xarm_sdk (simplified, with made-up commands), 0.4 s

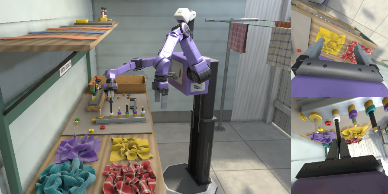R 608 -17 170, 14 70 -70, -98 20 0, 11. L 405 426 291, 0 0 -100, 0 100 0, 94. Base. Camera 823 1552 749, -27 -90 -33, -96 28 0
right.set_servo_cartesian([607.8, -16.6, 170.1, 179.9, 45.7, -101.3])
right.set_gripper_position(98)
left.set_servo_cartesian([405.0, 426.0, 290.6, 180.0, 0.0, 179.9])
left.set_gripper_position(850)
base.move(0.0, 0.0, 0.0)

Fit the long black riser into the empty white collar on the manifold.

right.set_servo_cartesian([607.2, -16.9, 143.7, 179.9, 45.6, -101.4])
right.set_gripper_position(0)
left.set_servo_cartesian([404.7, 425.6, 290.9, 180.0, 0.0, 179.9])
